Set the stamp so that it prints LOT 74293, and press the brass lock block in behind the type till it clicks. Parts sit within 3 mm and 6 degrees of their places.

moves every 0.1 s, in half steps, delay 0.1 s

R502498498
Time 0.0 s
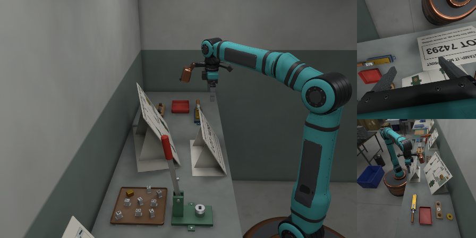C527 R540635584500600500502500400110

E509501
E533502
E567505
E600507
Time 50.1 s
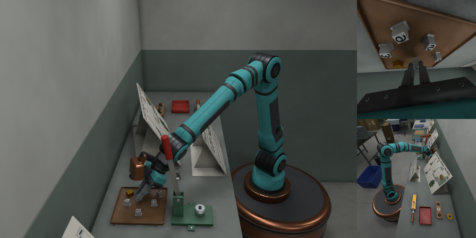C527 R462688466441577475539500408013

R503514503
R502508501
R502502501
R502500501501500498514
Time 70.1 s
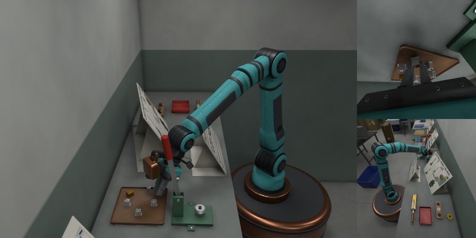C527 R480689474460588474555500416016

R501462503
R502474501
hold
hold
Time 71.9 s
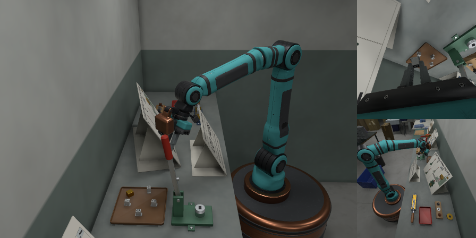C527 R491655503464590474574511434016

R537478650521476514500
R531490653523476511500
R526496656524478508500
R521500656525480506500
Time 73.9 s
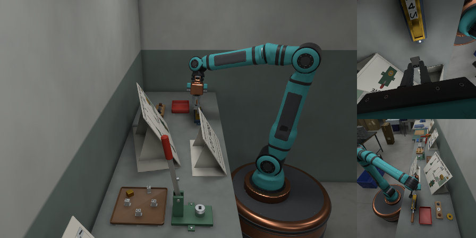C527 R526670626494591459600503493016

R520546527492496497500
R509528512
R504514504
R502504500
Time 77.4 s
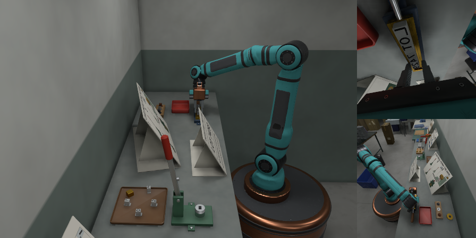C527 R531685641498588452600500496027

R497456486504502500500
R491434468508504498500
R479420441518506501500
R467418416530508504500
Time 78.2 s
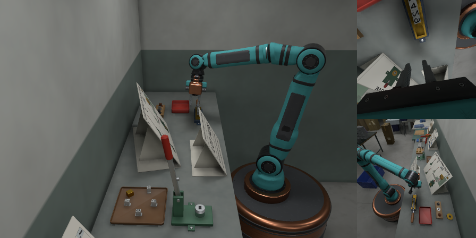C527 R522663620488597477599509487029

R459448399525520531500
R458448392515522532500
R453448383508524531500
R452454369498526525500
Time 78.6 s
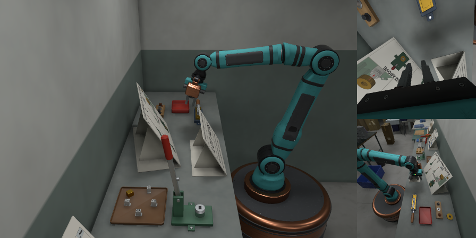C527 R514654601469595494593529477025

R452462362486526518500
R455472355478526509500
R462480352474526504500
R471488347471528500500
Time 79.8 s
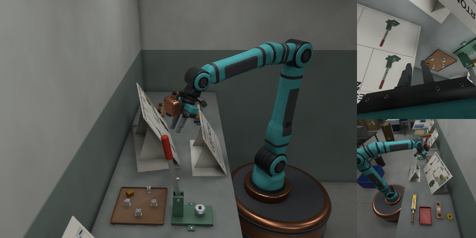C527 R496649520460590481562511422025

R448552370487536490500
R439566384492538494500
R430576395494540499500
R424584412496538503500
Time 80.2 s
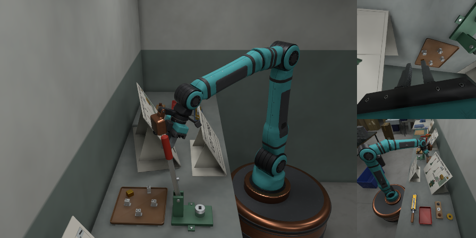C527 R486659497461591484543502410025

R424590428497536507500
R434586447497532509500
R446576463495526509500
R464556479496518507500
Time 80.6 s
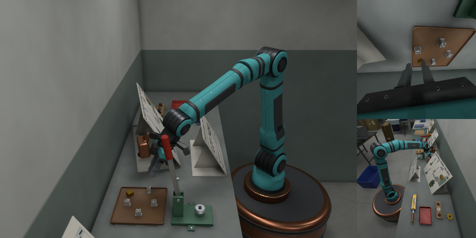C527 R472676484455589492521502402025

R482540490497510504500
R494520497
hold
hold
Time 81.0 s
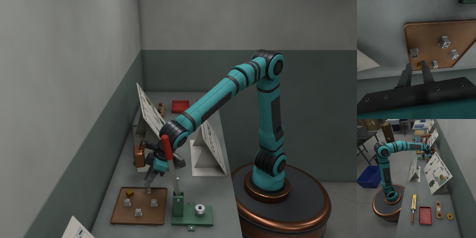C527 R469683481453588494515501401025

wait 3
R501496504
hold
R501496504
hold
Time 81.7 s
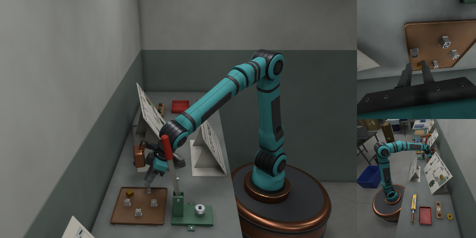C527 R469683482453588494515501401025

hold
R500508502498504502500
R500520502498508502500
R500530502
R502532502
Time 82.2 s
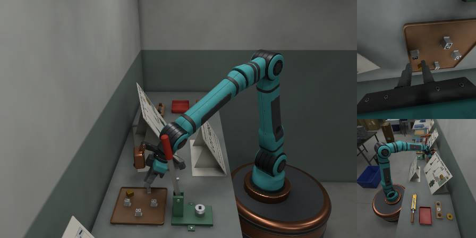C527 R468685482452588494512500401025

R502524502
R502516502
R502508502
R502504502
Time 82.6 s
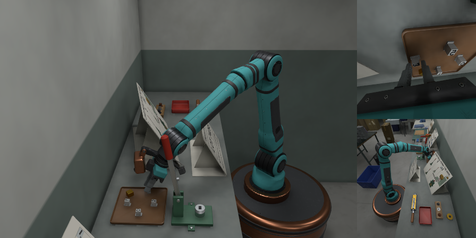C527 R468690482452588494511500401025

hold
hold
R502496500500500500485
hold
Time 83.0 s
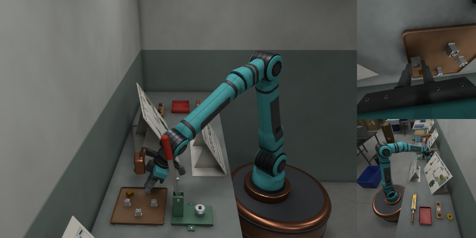C527 R468691482452588494511500401025

hold
hold
R502492502498500500493
R502484502
R502472502
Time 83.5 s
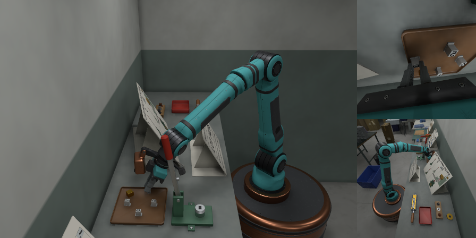C527 R468690482452588494511499401016

R502460502
R502456502
R502460502
R502472502
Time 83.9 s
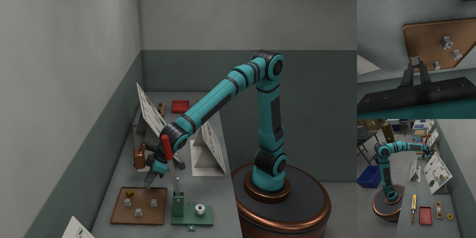C527 R468684482452588494511499401016

hold
hold
hold
R507486505502498500500
R519472510502494498500
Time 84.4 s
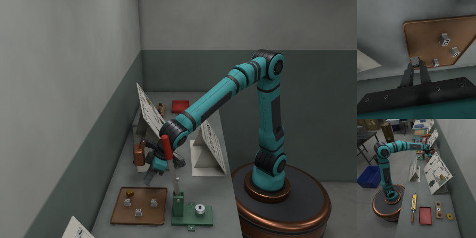C527 R468682482452588494511499401016

R537446525502486496500
R553426539503478492500
R566406555503470492500
R574400569502464492500
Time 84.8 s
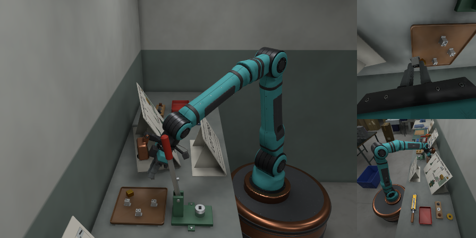C527 R475672487456589491521501402016

R576404585501460494500
R574412599503460497500
R566428611506460502500
R559442625508462506500
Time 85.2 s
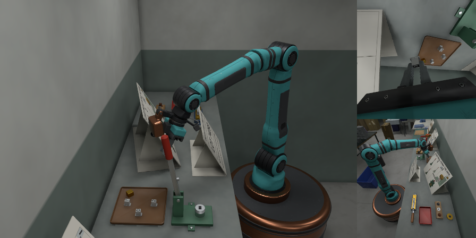C527 R489655502461590482545502411016

R550458637513464509500
R544470644520466510500
R536484649523468509500
R532494652525468507500
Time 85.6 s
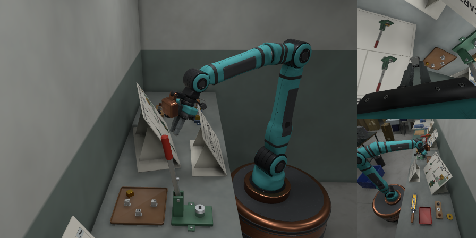C527 R497649524461590480562510422016

R527500653526468507500
R524504654527468504500
R522506654528470505500
R520506655528472503500
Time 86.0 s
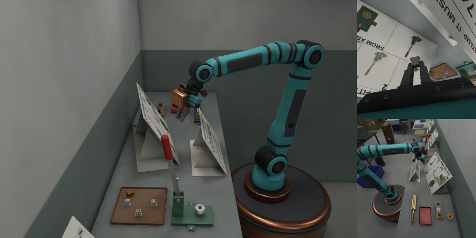C527 R502648551460591485576524440016

R523506655526472502500
R525508654525472499500
R532516651519472492500
R539526645512474483500
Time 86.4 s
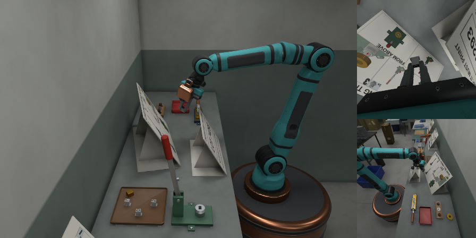C527 R506650580461592491586532460016

R547536632499474477500
R551542618490474472500
R552550606481476472500
R552556600474478471500
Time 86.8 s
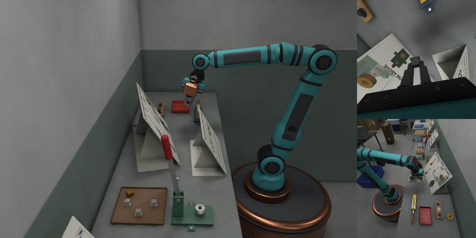C527 R514656604474596486595522476016

R553564597468478474500
R554572596463480478500
R551572585465484485500
R543570569473488491500
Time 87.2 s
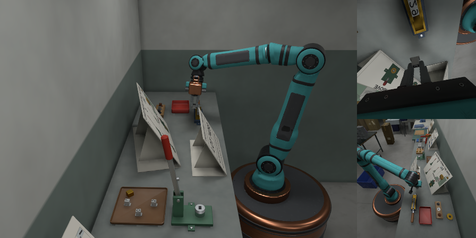C527 R524667622492593465599504488016

R529560545484492498500
R516546525492494499500
R509528511496496500500
hold
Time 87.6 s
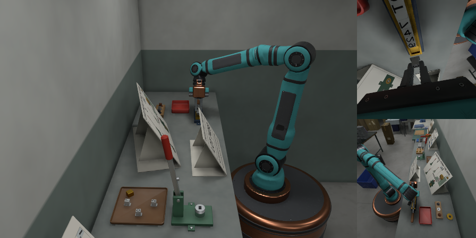C527 R530678632497588452600501494016

hold
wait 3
R502498498
R502498496
hold
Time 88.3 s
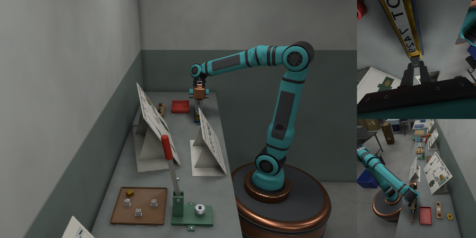C527 R530680632497587451600500495016

hold
hold
R502504500502500500500
R502508500502498500500
R502514500
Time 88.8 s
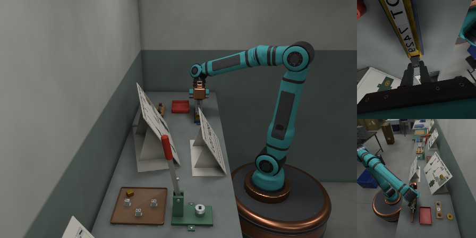C527 R530681632497588452600500495016

R502516500
R502516500
R502514500
R502508502
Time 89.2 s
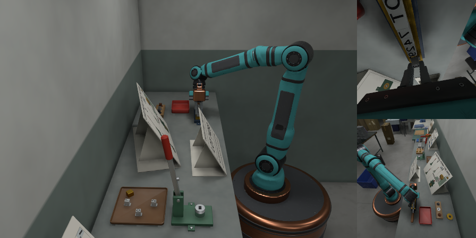C527 R530684632498588452600500496016

R502504506
R503500516
R503500526
R503500526
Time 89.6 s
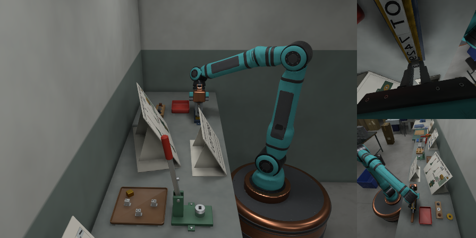C527 R530685634498588452600500496016

R503500520
R502500510502500500500
hold
hold
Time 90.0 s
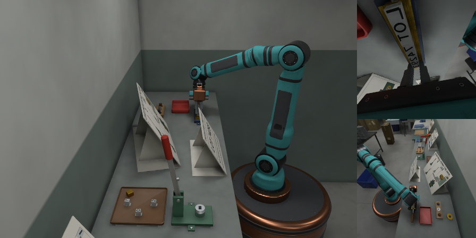C527 R530685637498588452600500496016

R502500502502500500514
R502500500502500500511
hold
hold
